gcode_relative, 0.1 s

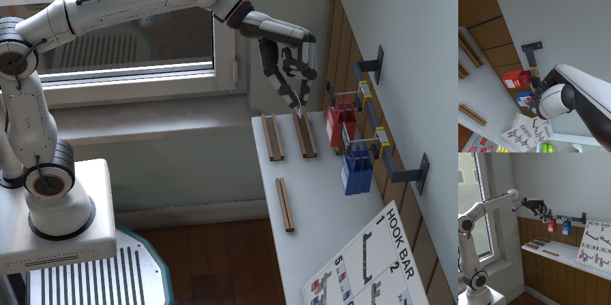R 611 -164 1093, 8 -66 -75, 99 -3 14, 0, tips 21 56 176, 23 74 177, 9 63 90, -14 59 80, -31 59 73. Base. Camera 275 -1226 2085, 12 68 -72, 98 -19 -1

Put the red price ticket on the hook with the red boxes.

G91 G1 X11.0 Y2.9 Z16.6 A-0.6 B-0.1 C0.2 S0.1
